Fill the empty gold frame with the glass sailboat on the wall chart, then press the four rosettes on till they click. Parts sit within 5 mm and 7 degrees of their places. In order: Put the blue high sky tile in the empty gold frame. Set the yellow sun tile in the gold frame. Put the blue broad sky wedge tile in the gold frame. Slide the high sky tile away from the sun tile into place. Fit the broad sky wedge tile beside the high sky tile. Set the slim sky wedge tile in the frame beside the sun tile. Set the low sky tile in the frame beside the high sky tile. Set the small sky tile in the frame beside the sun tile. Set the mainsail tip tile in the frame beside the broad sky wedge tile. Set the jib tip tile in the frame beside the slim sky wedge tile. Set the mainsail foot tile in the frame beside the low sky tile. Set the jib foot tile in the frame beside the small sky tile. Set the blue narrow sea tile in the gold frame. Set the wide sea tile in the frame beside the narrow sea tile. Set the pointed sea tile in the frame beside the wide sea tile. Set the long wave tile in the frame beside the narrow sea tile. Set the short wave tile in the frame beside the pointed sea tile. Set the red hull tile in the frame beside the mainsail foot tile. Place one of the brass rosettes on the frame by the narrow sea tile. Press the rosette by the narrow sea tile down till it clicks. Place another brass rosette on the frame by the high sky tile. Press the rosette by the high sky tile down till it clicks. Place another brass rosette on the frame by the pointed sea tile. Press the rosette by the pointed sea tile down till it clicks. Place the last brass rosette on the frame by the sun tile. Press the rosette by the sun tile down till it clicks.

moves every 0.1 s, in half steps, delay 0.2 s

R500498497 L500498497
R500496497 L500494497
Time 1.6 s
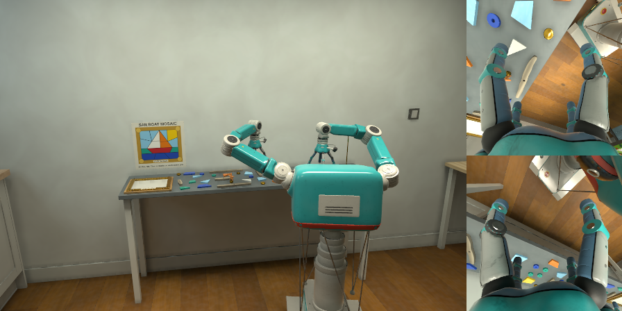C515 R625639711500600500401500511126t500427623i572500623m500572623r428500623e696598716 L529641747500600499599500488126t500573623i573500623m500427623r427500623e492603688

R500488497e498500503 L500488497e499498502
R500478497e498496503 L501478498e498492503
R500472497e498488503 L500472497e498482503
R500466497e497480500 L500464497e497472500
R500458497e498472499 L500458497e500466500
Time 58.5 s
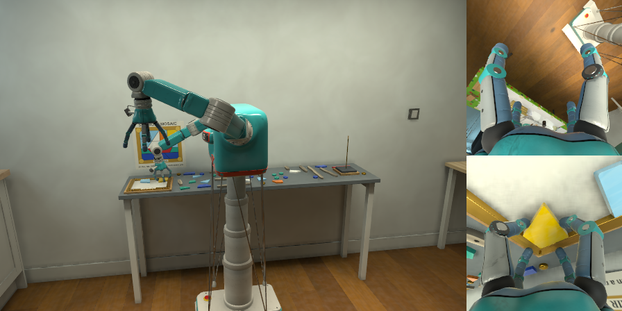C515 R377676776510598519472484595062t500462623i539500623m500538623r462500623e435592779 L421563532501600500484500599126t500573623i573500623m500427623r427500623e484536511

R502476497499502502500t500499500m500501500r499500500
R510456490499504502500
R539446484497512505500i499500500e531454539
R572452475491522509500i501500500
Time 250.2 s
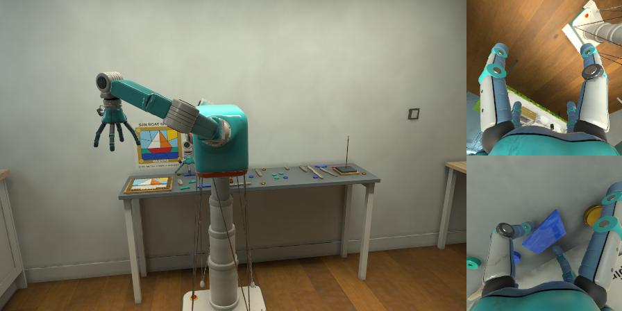C515 R416678807500600502481498598045t500470623i597500608m500529623r404500608e451562799 L393563535501600500490500599126t500573623i573500623m500427623r427500623e455536511

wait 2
Rt500505500m500496500
hold
Rt500506500m500496500
Rt500506500m500495500
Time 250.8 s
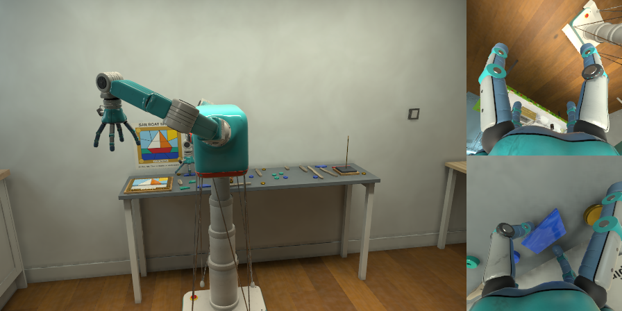C515 R416678807500600502481498598044t500471623i597500608m500529623r404500608e451562799 L393563535501600500490500599126t500573623i573500623m500427623r427500623e455536511

Rt500506500
Rt500500499m500495500
Rt500503499m500497499
R500498500t500507497i497500503m500491497r503500502
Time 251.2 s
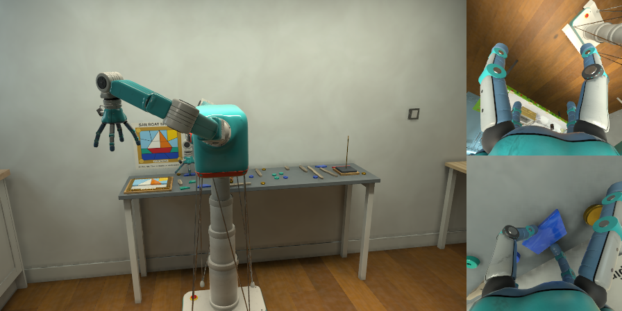C515 R416678807500600502481499598032t500478624i597500608m500524623r404500608e451562799 L393563535501600500490500599126t500573623i573500623m500427623r427500623e455536511

Ri495500504r505500504
Rt500507498i495500504m500492497r505500504
Rt500506498i495500504m500492497r505500504
Ri495500504m500490496r505500504
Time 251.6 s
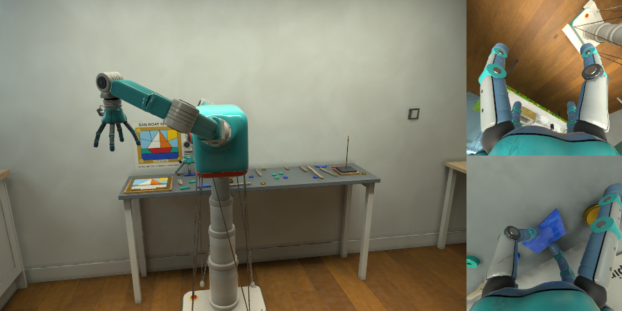C515 R416678807500600502481498598026t500482622i592500612m500521622r408500612e451562799 L393563535501600500490500599126t500573623i573500623m500427623r427500623e455536511

Rt500507497i495500504m500489495r505500504
Rt500508496i494500504m500487494r506500504
hold
Rt500509495i496500503m500485493r505500503
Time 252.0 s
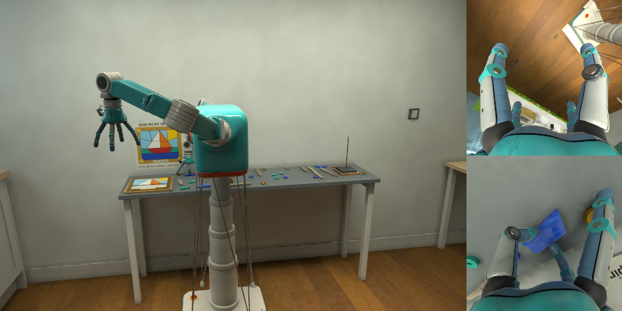C515 R416678807500600502481498598026t500482622i587500616m500521623r413500616e451562799 L393563535501600500490500599126t500573623i573500623m500427623r427500623e455536511

Ri495500503r506500503
hold
Ri499500500r505500503
Ri499500500r505500502
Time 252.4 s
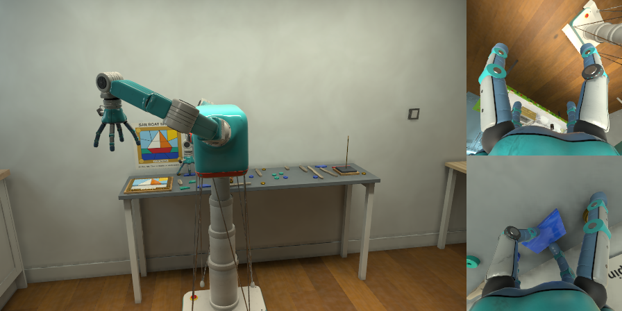C515 R416678807500600502481498598026t500482622i581500620m500521622r420500619e451562799 L393563535501600500490500599126t500573623i573500623m500427623r427500623e455536511

Ri498500501
Ri496500502
hold
hold
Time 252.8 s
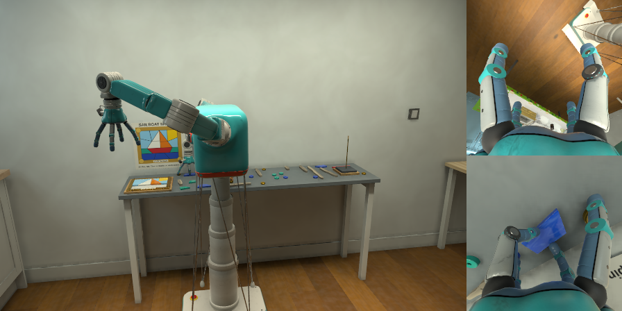C515 R416678807500600502481498598026t500482622i580500620m500521622r424500622e451562799 L393563535501600500490500599126t500573623i573500623m500427623r427500623e455536511

R500494500
R500490500i498500501
R502488501
R501480498500498500500
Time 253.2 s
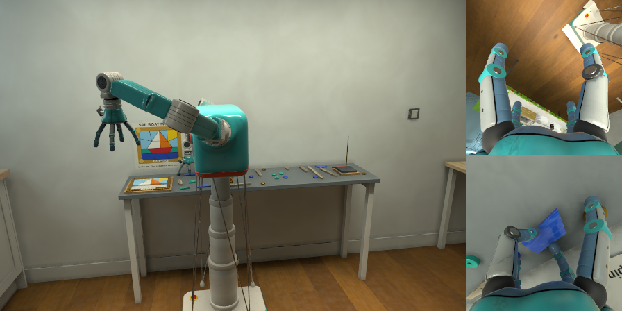C515 R416678807500600502481498598026t500482622i577500621m500521623r425500622e451561799 L393563535501600500490500599126t500573623i573500623m500427623r427500623e455536511

R495454487500488500500
R484430474498474499500
R471442457498450499500
R459472444498426499500
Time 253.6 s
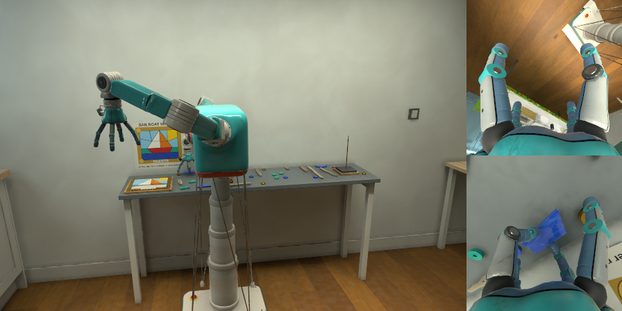C515 R415671806500600502474498597026t500482622i576500622m500521623r425500622e452557798 L393563535501600500490500599126t500573623i573500623m500427623r427500623e455536511

R449492437498412499500
R445498433498406499500
R442498429500402500500
R444498430500404500500
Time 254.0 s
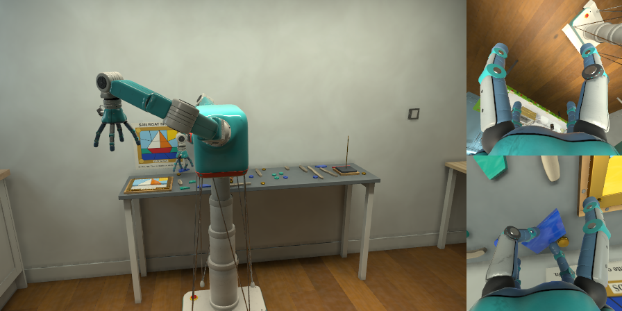C515 R404666792500600501421500562026t500482622i576500622m500521623r425500622e449556798 L393563535501600500490500599126t500573623i573500623m500427623r427500623e455536511

R444498430498404499500
R444498430498402499500
R444498430498402499500e457534489
R447498430500404500500
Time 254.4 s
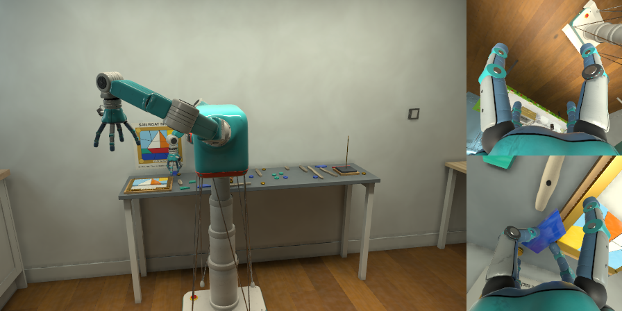C515 R392666776500600501400500493026t500482622i576500622m500521623r425500622e442564797 L393563535501600500490500599126t500573623i573500623m500427623r427500623e455536511

R444498430500402500500
R444498430498402499500
R444498430498402499500
R447498430500404500500
